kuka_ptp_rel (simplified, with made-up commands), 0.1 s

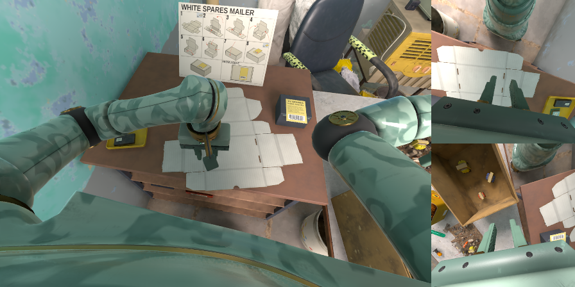R joints 69 -20 63 113 43 153 33, 388 -417 254, 0 0 -100, 0 100 0, 30. L joints 53 27 -65 126 120 -147 154, 326 91 174, 0 0 -100, -18 98 0, 30. Torso joints 391. Base. Head 13 59. Camera 114 16 612, 50 12 -86, 23 -97 0

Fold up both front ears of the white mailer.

R: PTP_REL {A1 0.08, A2 -0.03, A3 0.01, A4 0.02, A5 -0.07, A6 -0.02, A7 -0.01}
L: PTP_REL {A1 -4.25, A2 4.09, A3 1.01, A4 1.46, A5 -6.24, A6 4.49, A7 -4.83}
L: GRIP(27.0)
